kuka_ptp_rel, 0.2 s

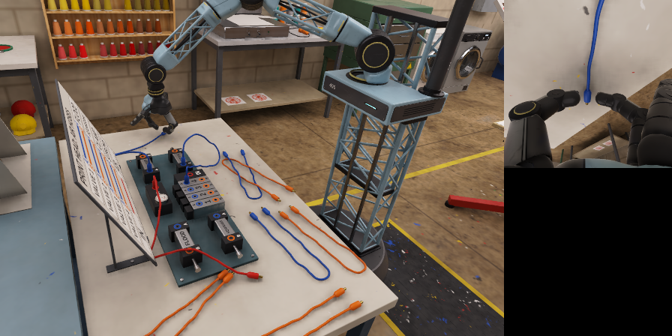R joints 40 67 23 71 -40 51 51, 771 -419 33, -9 -14 -99, 59 -81 6, 24, tips 0 -25 157, 30 122 160, 0 22 160, -30 125 157. Torso joints 639. Base. Camera 1156 931 746, -46 -71 -54, -87 49 8

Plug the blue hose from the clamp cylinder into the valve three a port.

PTP_REL {A1 -0.21, A2 1.17, A3 -0.71, A4 -0.42, A5 -0.02, A6 -1.04, A7 0.22}
GRIP(14.2)
SET_thumb({thumb_x 0.0, thumb_y 2.1, thumb_z -1.0})
SET_middle({middle_x 0.0, middle_y -3.7, middle_z -2.5})
SET_ring({ring_x 0.0, ring_y -1.0, ring_z 0.4})
